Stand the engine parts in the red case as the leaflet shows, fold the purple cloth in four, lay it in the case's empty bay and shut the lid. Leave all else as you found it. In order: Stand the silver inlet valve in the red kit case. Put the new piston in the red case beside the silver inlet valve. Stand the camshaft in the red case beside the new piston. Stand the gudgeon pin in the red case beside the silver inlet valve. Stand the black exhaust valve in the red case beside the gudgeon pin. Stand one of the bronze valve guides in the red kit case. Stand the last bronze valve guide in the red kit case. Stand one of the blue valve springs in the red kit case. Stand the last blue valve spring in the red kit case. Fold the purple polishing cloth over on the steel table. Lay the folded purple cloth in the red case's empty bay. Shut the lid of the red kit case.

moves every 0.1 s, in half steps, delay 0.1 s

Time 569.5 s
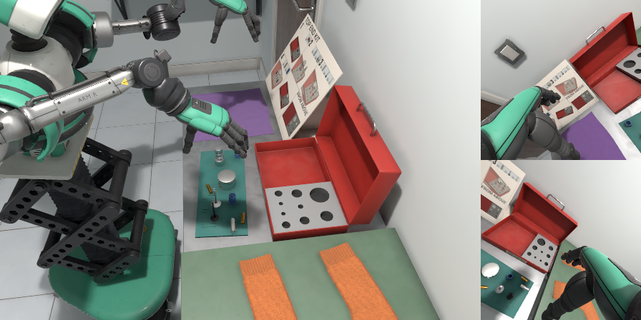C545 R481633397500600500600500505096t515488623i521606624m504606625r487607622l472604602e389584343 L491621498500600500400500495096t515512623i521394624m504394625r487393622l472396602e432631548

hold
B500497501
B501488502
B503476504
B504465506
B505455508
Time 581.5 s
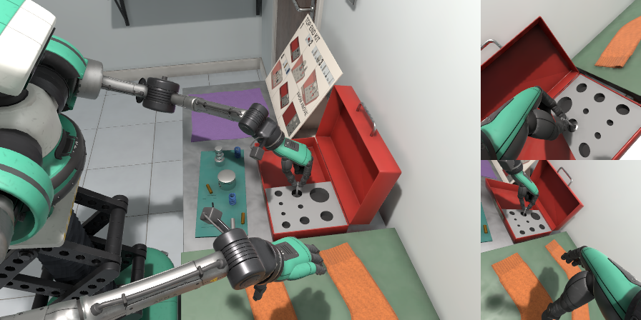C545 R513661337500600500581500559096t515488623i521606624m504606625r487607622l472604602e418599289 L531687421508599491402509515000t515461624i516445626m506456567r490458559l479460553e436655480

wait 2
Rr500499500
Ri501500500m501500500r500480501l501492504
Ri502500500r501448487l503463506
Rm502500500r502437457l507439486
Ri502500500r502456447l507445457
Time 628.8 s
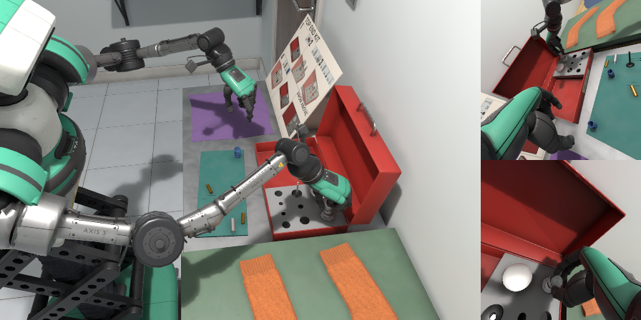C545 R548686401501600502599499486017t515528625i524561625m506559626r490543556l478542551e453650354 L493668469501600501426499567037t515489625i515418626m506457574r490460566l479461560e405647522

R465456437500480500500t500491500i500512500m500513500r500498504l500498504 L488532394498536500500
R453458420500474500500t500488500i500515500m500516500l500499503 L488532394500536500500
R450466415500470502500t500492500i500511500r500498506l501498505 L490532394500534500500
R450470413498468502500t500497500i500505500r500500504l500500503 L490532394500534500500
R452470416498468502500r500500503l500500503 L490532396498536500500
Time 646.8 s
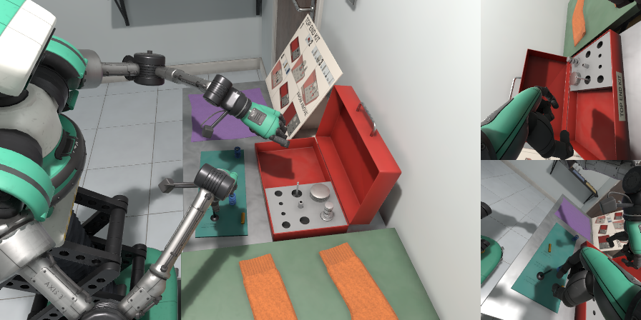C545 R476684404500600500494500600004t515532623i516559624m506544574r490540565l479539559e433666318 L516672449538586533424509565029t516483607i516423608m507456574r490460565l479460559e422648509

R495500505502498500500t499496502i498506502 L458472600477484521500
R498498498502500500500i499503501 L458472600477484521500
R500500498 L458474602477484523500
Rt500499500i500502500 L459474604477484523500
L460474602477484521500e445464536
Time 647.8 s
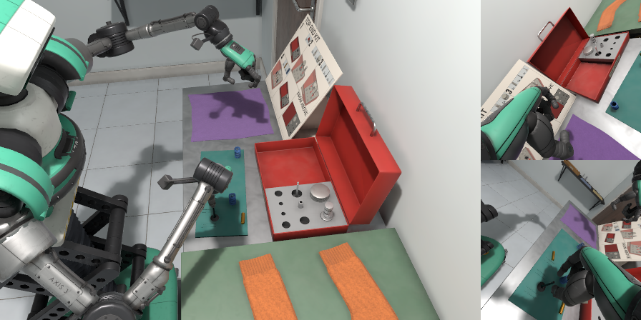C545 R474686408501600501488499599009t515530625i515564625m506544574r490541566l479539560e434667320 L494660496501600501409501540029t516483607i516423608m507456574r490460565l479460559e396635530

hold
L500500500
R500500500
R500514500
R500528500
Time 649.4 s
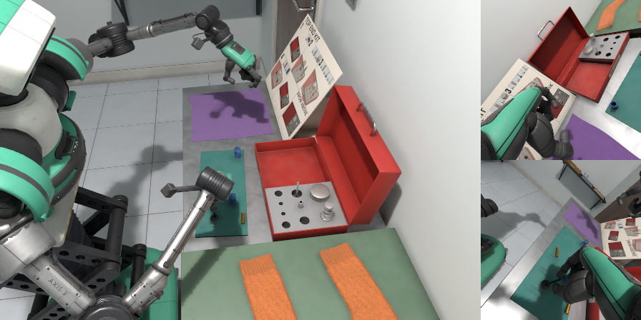C545 R474692408500600501488499599002t515534625i516560626m506544574r490541566l479539560e432668320 L495660496501600501409500540029t516483607i516423608m507456574r490460565l479460559e396635529

Rt500505500i501494500
Rt500505500i500494500
Rt500502499i500497499
Rt501506497i501494497m500500498r500500498l500500498
Rt501507497i501495497m500500497r500500497l501500497
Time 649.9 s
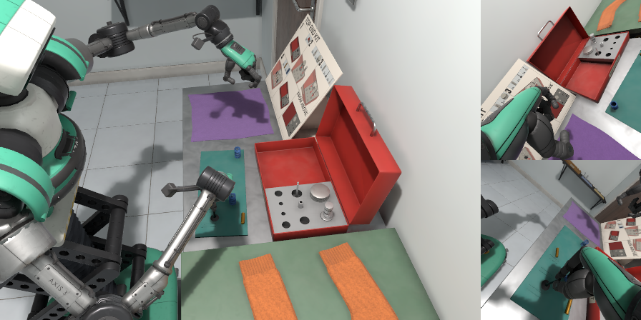C545 R474692408500600501488499599000t515538625i516554626m506544574r490541566l479539560e432668320 L495660496501600501409500540029t516483607i516423608m507456574r490460565l479460559e396635529

Ri501498498m500500497
Rt501507498m500500497r500500497l501501497
Rt501506498i501496498m500500497r500500497
hold
R506496499i500494498m500500497r500501498l500501498
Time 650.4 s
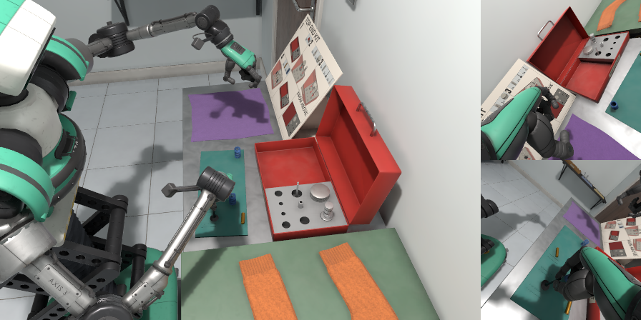C545 R474692408500600501488499599000t515539624i517555625m506544570r490540561l479540555e432668320 L495660496501600501409500540029t516483607i516423608m507456574r490460565l479460559e396635530

R539478491502508502500
R577460483505518507500
R597458479507524511500t500504499
R603466478507526513500t500503499i501496499
R604470476507526511500l500500501
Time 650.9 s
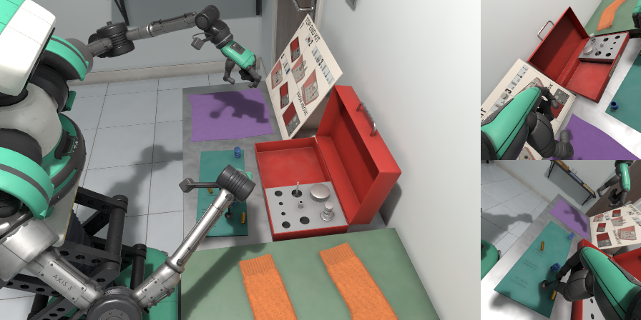C545 R488686405495600504500496600000t515539624i516555625m506544567r490541560l479541554e437665323 L495660496501600501409500540029t516483607i516423608m507456574r490460565l479460559e396635530

R604470476507526509500m500500501r500500501
R604470476509528511500
R606470474509528511500
R608476475507528509500t501505499i501495498
R606488476507528509500i501494498m500500499r500500499
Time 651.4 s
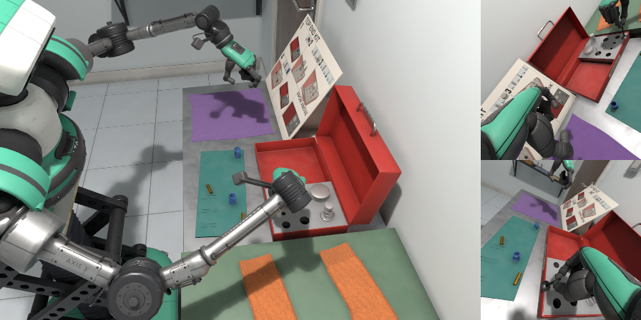C545 R516678399484598513525491596000t515539624i517555626m506544568r490541560l478541555e448655333 L495660496501600501409500540029t516483607i516423608m507456574r490460565l479460559e396635530

R589512480505520507500l501500499
R568534486504514504500
R539530493m500500499
R514512498
Ri500495499
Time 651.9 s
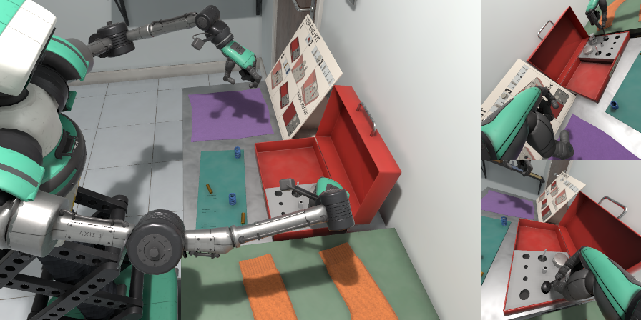C545 R536682395480596520541489591000t515539624i517555625m506544567r490541560l479541554e457640347 L495660496500600501408500540029t516483607i516423608m507456574r490460565l479460559e396635530

Rt501504499i500496499
Rm500500501l500500501
hold
Rr500500501
R502500500
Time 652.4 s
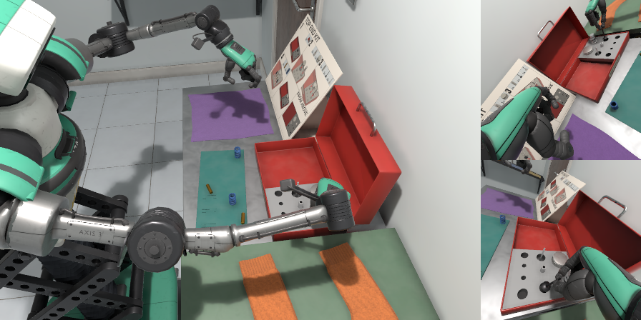C545 R536682395481596520541489591000t515539624i516555626m506544567r490541560l479541554e457640347 L495660496501600501409500540029t516483607i516423608m507456574r490460565l479460559e396635529

hold
R500500500
hold
hold
R496502502
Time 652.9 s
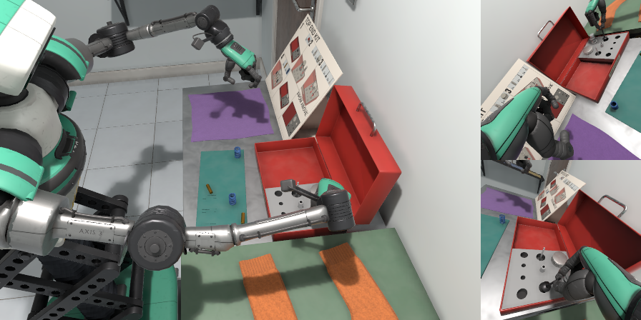C545 R537682395481596520541489591000t515539624i516555626m506544567r490541560l479541555e457639348 L495660496501600501409500540029t516483607i516423608m507456574r490460565l479460559e396635529

R494504503502500502500
R496506502
R498506500
R500506500
R500504500
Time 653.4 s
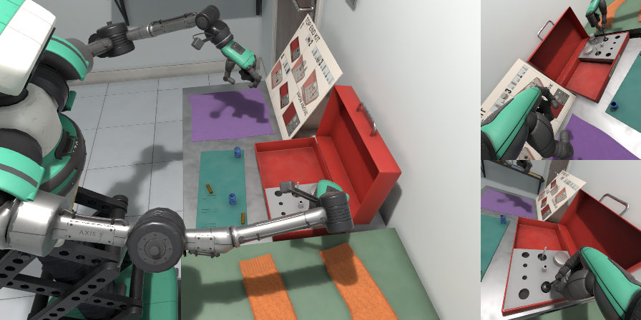C545 R536684396480596520541489591000t515539624i516555626m506544567r490541560l479541555e457640347 L495660496501600501409500540029t516483607i516423608m507456574r490460565l479460559e396635529

R502502498
R504502496
R502504498498500498500
R498508502496500496500
R491508505489500489500
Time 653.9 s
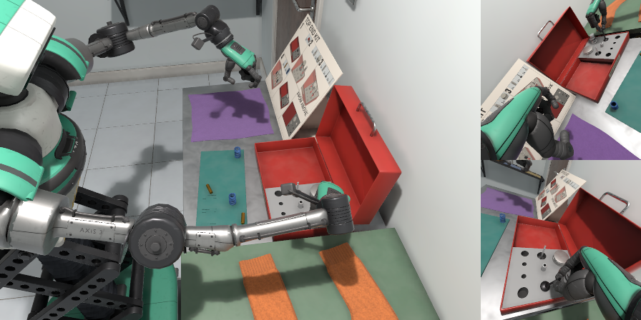C545 R536685395481596520541489591000t515539624i516555626m506544567r490541560l479541555e457640348 L495660496501600501409500540029t516483607i516423608m507456574r490460565l479460559e396635529

R485506510484500482500
R480514512484500482500
R485520510486500484500
R491512507493500489500
R496504503
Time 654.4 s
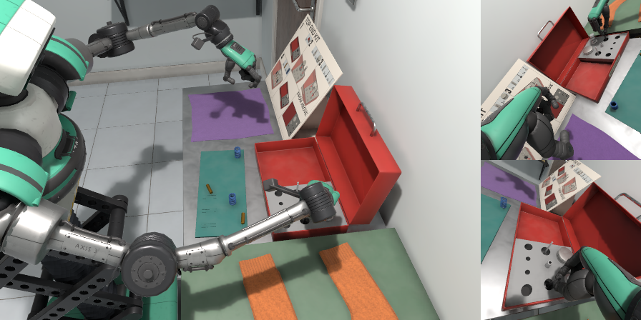C545 R534688397494600508540495592000t515539624i516555626m506544567r490541560l479541555e452651340 L495660496501600501409500540029t516483607i516423608m507456574r490460565l479460559e396635529

R500502498500500500500
hold
Rt500503499i500497499 L498502496500504500500t500497500i500503500
R500500500t500501500i500499500 L491516475499526506500t500495500i500505500
Rt500499500i500501500 L482532451501548510500
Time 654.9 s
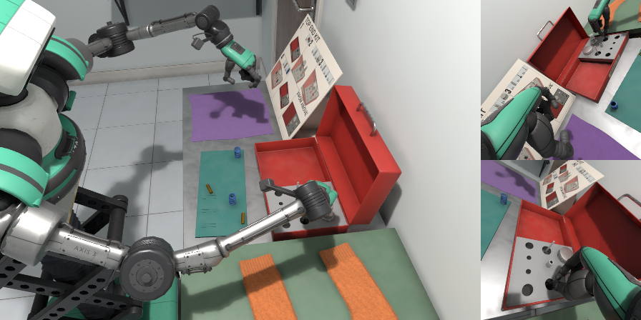C545 R533689397496600507539495592000t515539624i516555626m506544567r490541560l479541555e452652340 L495660496501600501409500541028t516483607i516423608m507456574r490460565l479460559e396635529

R500498500t500498500i500501500 L479540441501558512500t501496500i501505500
R500496500t500498500i500502500 L479540441500560514500
R500492500t500497500i500503500 L479538441500562514500i500502500
R498482496t500495500i499506500m500500501r500500501l500500501e501492488 L477538439500562514500t500499500
R490456479498506500500t500489500i499511500m500500502r500500502l500500502 L477538439498560514500t499503500
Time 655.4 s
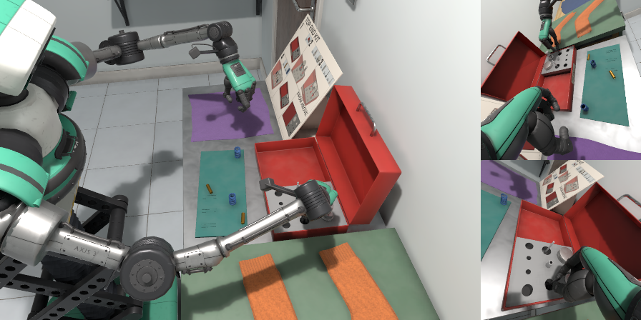C545 R533688397496600507539495592000t515536624i516557626m506544567r490541561l479541555e452651340 L489670481490599504442491581019t517477607i517430608m507456574r490460565l479460559e405641524

R483434456498512500500t500485500i499515500m500500502 L477538439499560512500t499500499i500503499m500500499r500499499
R472438428498518500500t500485500i499515500m500500502r500500502l500500502 L477538439501560512500t500499500i500499500m499500500r500500501
R464458409498522500500m500500502r500500502 L475538439500560514500i500499500
R461468401496524500500m500500502 L477538437500560514500r500500501e548510451
R464470399496524502500m500500504r500500502l500499501 L477540437501560512500
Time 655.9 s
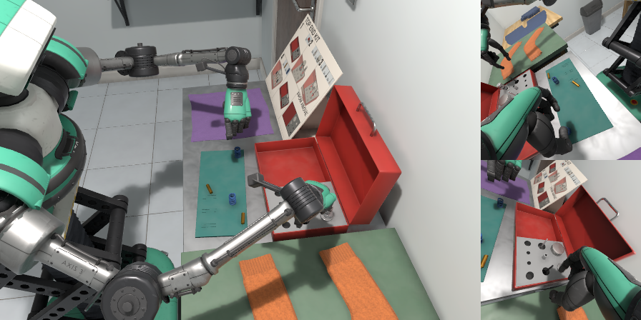C545 R528675383498600506551496586026t515519625i515575626m506544570r490541563l478541557e447652324 L482681465482598512497487599018t517477606i517430608m506456574r490460566l479460559e419647513

R464470399496526502500 L477538439501560512500m501500500
R464468399496526502500 L475540439501560512500l500501501e543504441
R464468399496524502500m500500501r500499501l501500501 L475538439501560512500e545484443
R463468401496524500500l501500501 L475538439500560514500e547474441
R463470401496524500500 L475538439500558514500e546472435
